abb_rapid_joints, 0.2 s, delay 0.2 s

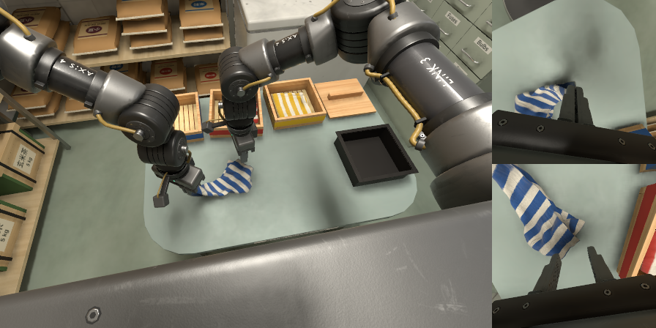R joints 91 6 -117 93 -63 0 79, 488 -65 90, 0 0 -100, 99 14 0, 45. L joints 99 7 -126 121 -55 -9 -16, 385 100 107, 0 0 -100, 56 83 0, 2. Torso joints 804. Camera 115 -12 683, 48 -9 -87, -18 -98 0
T_ROB_R: MoveAbsJ [91.0,5.5,-117.4,93.3,-62.9,-0.4,79.5], vmax, fine, tool0;
T_ROB_R: g_MoveTo 44.6;
T_ROB_L: MoveAbsJ [98.6,6.9,-126.4,120.6,-54.5,-9.4,-16.3], vmax, fine, tool0;
T_ROB_L: g_MoveTo 1.6;
Set_torso [804.4];

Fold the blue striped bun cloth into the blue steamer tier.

T_ROB_R: MoveAbsJ [90.4,4.9,-117.1,91.9,-62.7,-0.4,80.1], vmax, fine, tool0;
T_ROB_L: g_MoveTo 0.0;
